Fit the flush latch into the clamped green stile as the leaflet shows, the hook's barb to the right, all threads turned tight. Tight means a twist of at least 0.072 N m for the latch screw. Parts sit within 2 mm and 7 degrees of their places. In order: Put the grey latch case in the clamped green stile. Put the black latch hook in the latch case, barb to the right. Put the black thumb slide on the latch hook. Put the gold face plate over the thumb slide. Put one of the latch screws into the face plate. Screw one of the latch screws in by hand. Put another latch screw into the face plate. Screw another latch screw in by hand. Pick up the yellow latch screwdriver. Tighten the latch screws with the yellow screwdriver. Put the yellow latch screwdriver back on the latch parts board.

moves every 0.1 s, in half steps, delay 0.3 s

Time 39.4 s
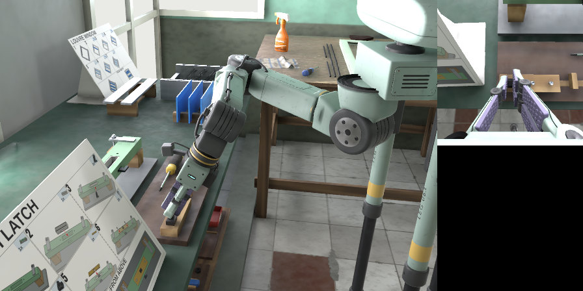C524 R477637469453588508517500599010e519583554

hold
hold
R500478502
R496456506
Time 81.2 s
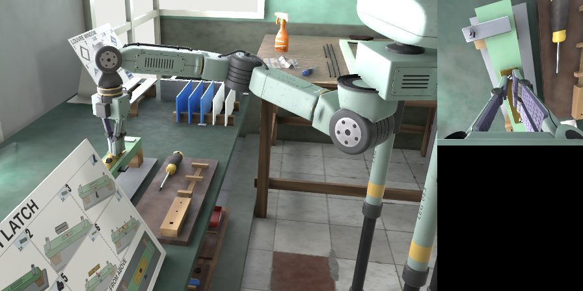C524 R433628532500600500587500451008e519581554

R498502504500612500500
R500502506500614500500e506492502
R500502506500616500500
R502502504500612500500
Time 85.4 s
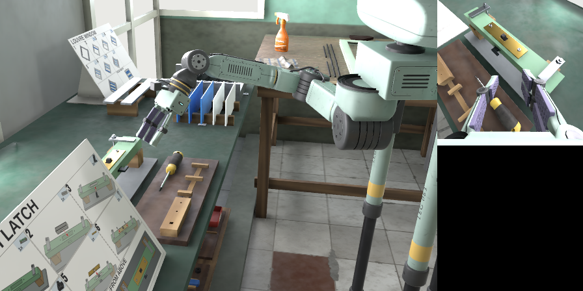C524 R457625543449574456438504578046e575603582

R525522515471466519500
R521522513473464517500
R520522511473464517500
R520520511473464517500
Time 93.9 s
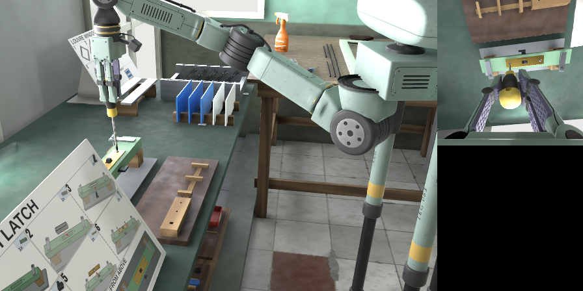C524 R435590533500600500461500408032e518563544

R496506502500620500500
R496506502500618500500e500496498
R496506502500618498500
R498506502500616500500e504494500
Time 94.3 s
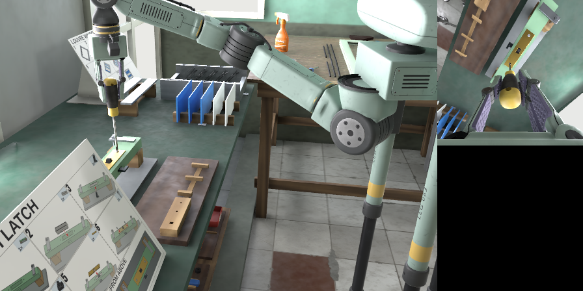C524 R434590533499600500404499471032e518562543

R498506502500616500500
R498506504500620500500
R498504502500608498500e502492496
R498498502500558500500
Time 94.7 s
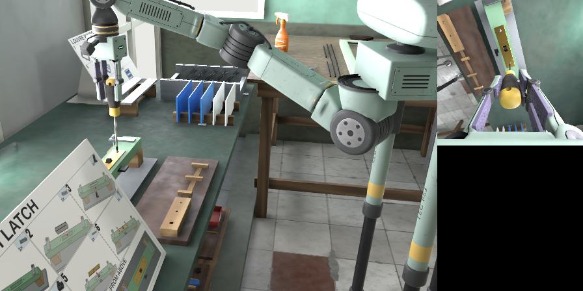C524 R434590533500600500411500545032e518561542

R500490500500500500500
R500488498500442500500
R500494498500402500500
R500500498500386500500e498504500
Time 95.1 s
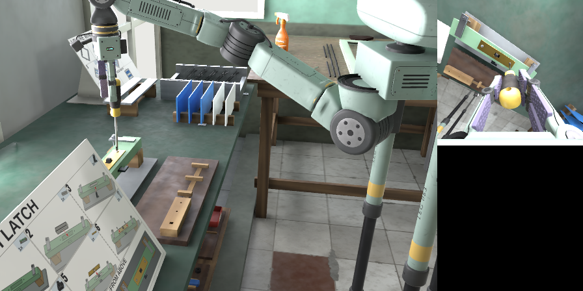C524 R433590533500600500460500592032e518560541

R502500498500384500500
R502498496500382500500
R502500498500384500500e500504502
R502500498500382500500
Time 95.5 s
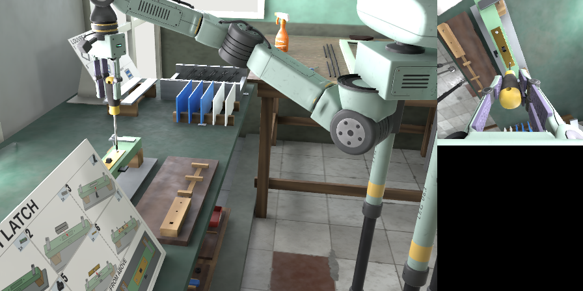C524 R433589533500600500410500544032e517560541

R504498500500384500500
R504500500500382500500e502504504
R502500502500380500500
R502498502500380500500
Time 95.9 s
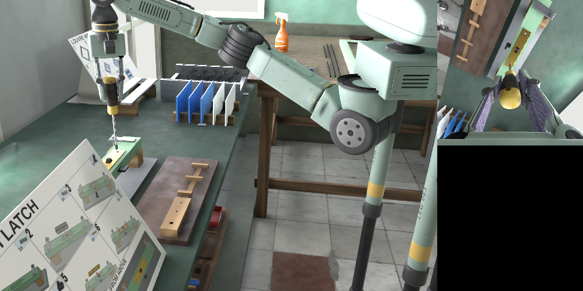C524 R434589533500600500405500470032e517561542

R502500502500382500500e502504502
R502502502502382500500
R502498502500382500500
R502500502500382500500e500502502
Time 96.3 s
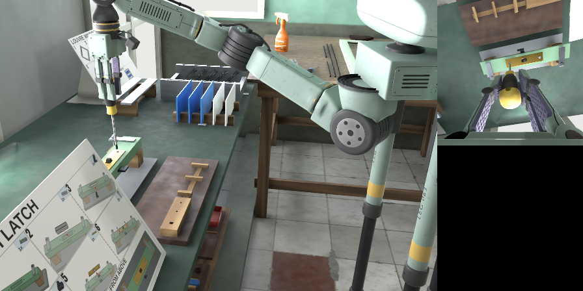C524 R434588533500600500473500404032e517563542

R500500504500382500500
R500500504500384500500
R498500502500384500500e498502500
R498500502500382500500
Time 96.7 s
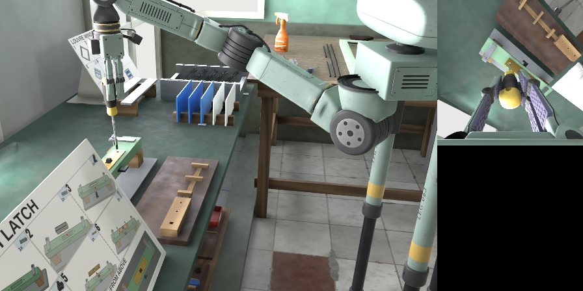C524 R435589533500600500547500412032e517564543

R498498502500380500500
R496500500500384500500e500500496
R496500500500392500500
R498498500500430502500
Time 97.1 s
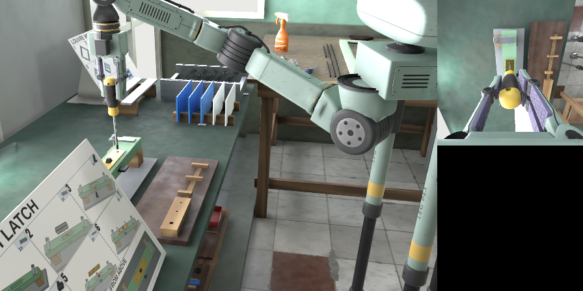C524 R435588534500600500600500491032e516564543

R500500500500474502500
R502500500500496500500
hold
R500500500
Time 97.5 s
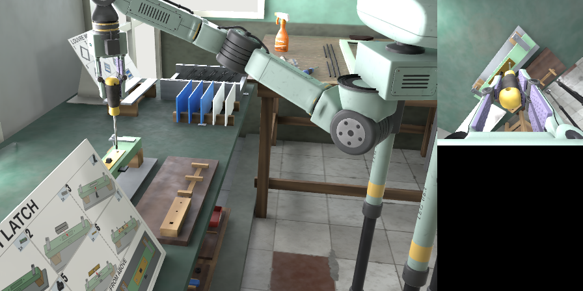C524 R434588534500600500587500550032e516565542

R500508500
R500514498500506500500
R502510498500544500500
R502506500500586498500e504496500
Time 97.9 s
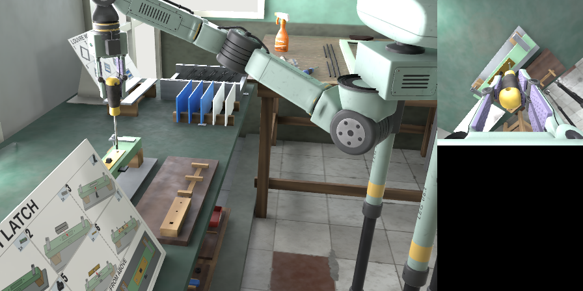C524 R434589534500600500586500552032e516565542

R502506500498606498500
R502506500498610498500
R502504498500612498500
R502504498500612498500e504496500
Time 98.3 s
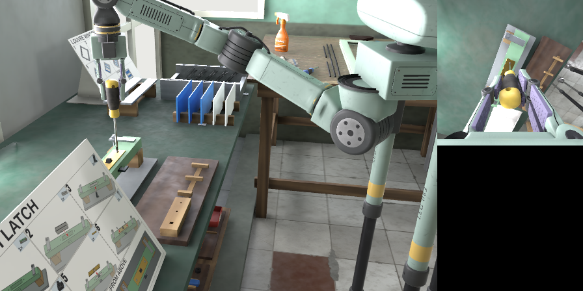C524 R434590534499600500599501513032e517565544

R502504498500610500500
R502504498498612500500
R500504498498610498500e502496498
R500504496498612498500
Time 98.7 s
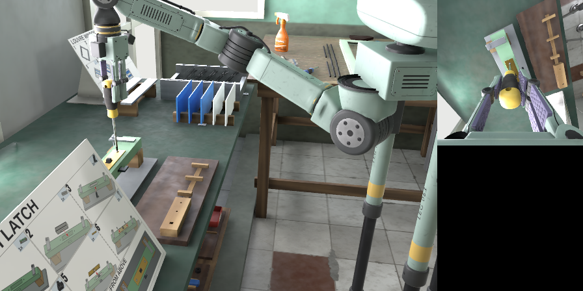C524 R435590533499600500577501437032e517565544

R500504496500610498500
R498504496498610498500e500496496
R498504498498608498500
R498504498498610498500
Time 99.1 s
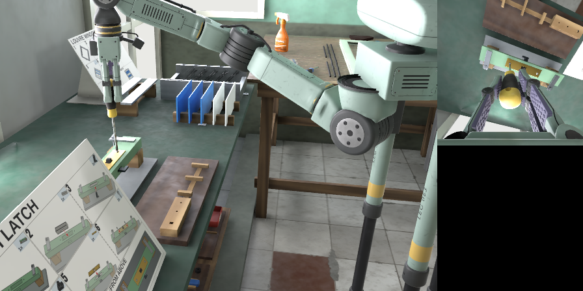C524 R435590533499600500506500400032e518564544

R498504498500610500500e500496498
R498504498500612500500
R498504500498610500500e498494498
R496504500498610498500
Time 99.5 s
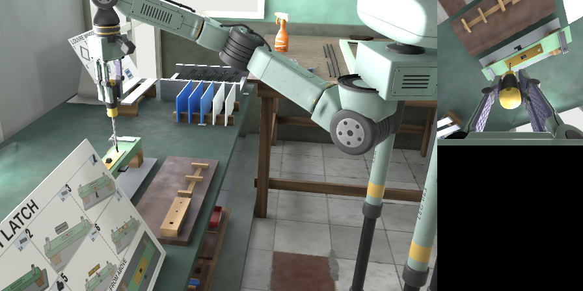C524 R434590533500600500432500427032e518563543

R496504500500608498500e500496494
R498504500500612498500
R500504502498612500500e504492500
R500504502498608500500
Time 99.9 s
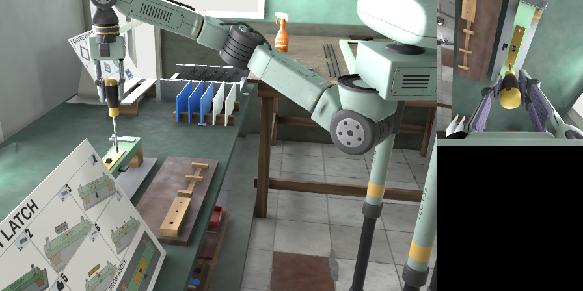C524 R434590533500600500400500499032e518562543

R498504502500608498500
R498502502500602498500e498494494
R500496502
R502488500498498500500
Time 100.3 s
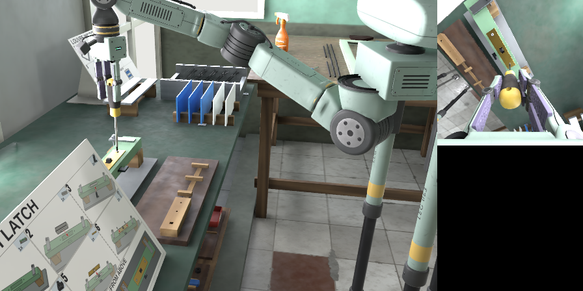C524 R434590533499600500431499573032e518560542

R502488498500442498500
R500494496500402500500
R500500498500384500500e500504500
R502500498500382500500
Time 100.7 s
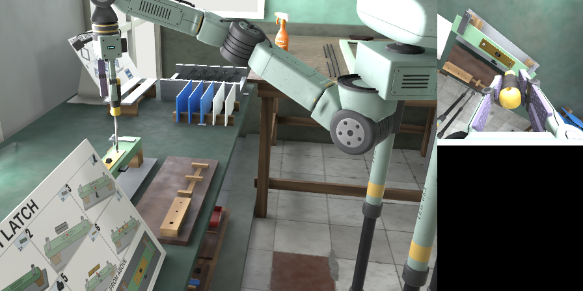C524 R434589533500600500452500588032e518559541

R502498498500384500500
R502500498500384500500e500504504
R502500500500384500500
R504498500500380500500
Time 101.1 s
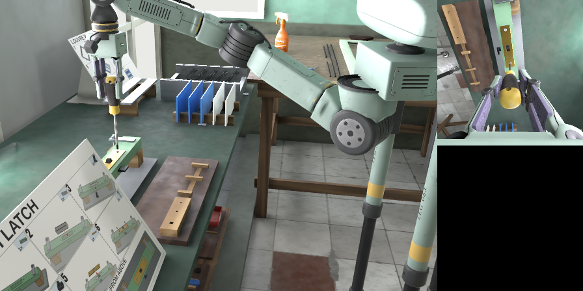C524 R434588532500600500402500521032e517560541

R504500500500380500500e502504504
R502502502500384500500
R502498502500382500500
R502500502500384500500e500502502
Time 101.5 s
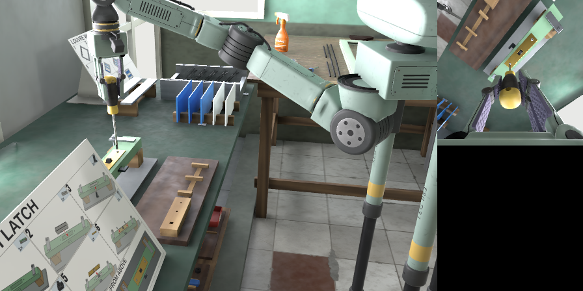C524 R434588532500600500415500448032e517562542

R502500502502382500500
R502498502500380500500
R500500502500382500500e500504500
R498500504500382500500
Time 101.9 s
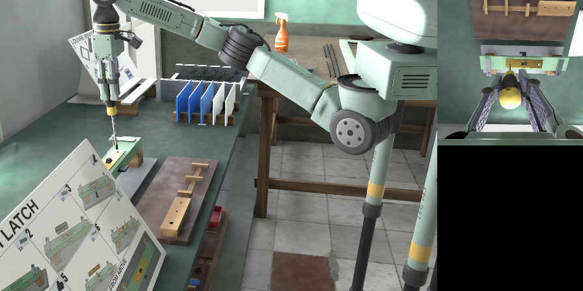C524 R435589533500600500484500401032e517563543

R500500504500382500500
R498500502500384500500e500502500
R498500502500382500500
R498498500500382500500
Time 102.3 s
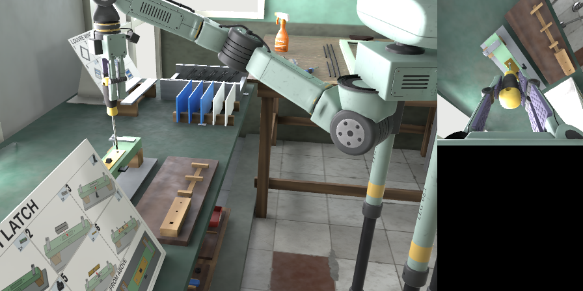C524 R435588534500600500574500433032e517564543

R498500500500384500500e498502498
R498500500500390500500
R498498500500430502500
R498500500500474500500
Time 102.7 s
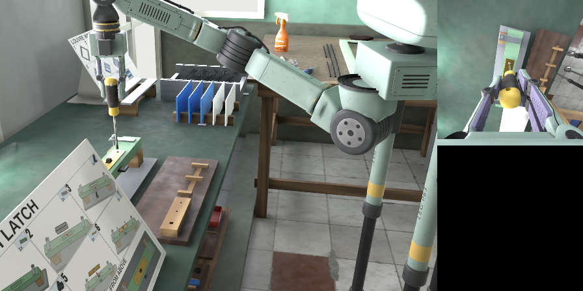C524 R434589534500600500599500513032e516565542

hold
R500498500500500500500
hold
R500502500
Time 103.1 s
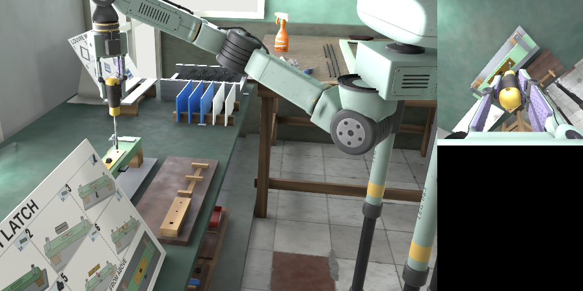C524 R434589534500600500585500553032e516565542

R498508500
R498510502
R498510502500506500500
R500508500500544500500e504498504
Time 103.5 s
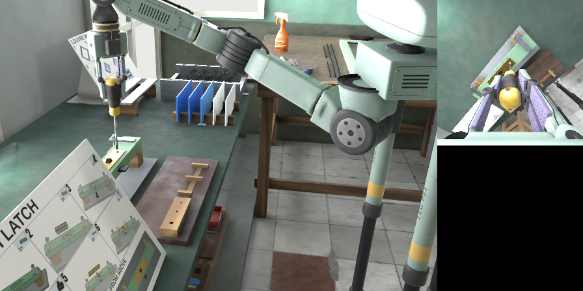C524 R434589534500600500585500553032e516565542

R502504500500586500500e506496504
R502504500500608500500
R502504498500612500500
R502504498500612500500e504498504
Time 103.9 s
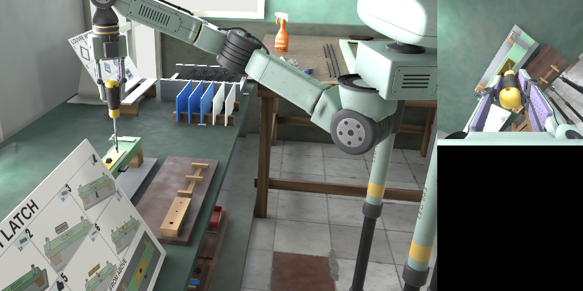C524 R434590534500600500594500533032e516566543

R502504498500610500500
R502504498498612500500e506496504
R500504498500612500500
R500504496500610500500
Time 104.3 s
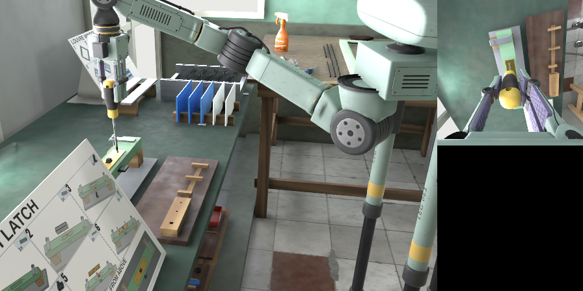C524 R435590534500600500589500454032e517565543

R500504496500610500500e502496502
R498504498498612500500
R498504498498612500500e502494500
R496504496500610500500
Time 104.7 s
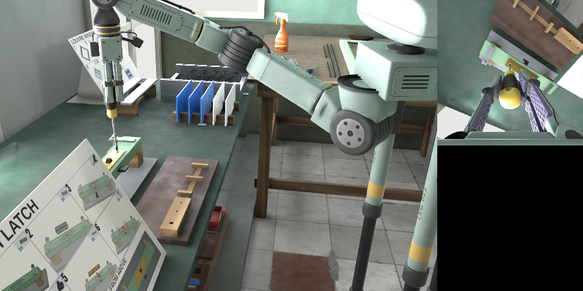C524 R435590533500600501527501404032e517565543

R498504496500610500500
R496504498500608500500e502494496
R496504500498610500500
R496504500498612500500
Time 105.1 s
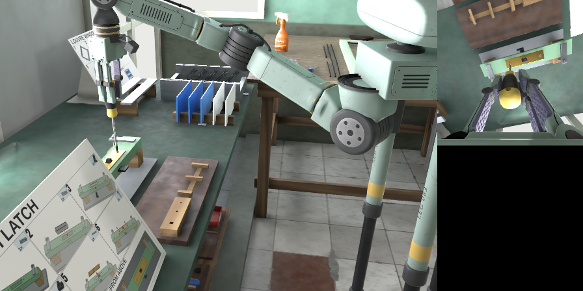C524 R434590533500600500448500415032e517563543

R496504500500612500500e500496498
R496504500500612500500
R496504500500604500500
R498504500500564500500
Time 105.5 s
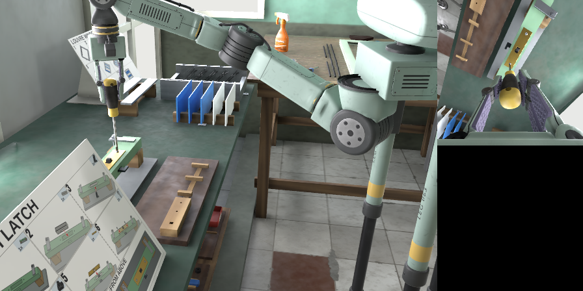C524 R434590533500600500402500480032e517562542

hold
hold
R498504500498502500500
hold
